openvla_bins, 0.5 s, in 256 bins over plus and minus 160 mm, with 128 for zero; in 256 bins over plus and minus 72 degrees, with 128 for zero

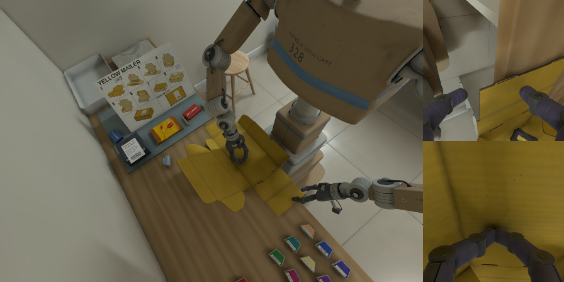R 144 91 997, 36 74 57, 82 -54 20, 0, tips 0 -4 144, 0 5 145. L 375 226 905, -53 27 81, -73 34 -59, 60, tips 0 38 146, 0 -38 147. Base. Camera 950, -11 -47 -88

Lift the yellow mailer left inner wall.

128 128 128 128 128 128 1 128 128 128 128 128 128 105 131 105 128 128 128 121 128 128 128 128 128 128 128 128 128
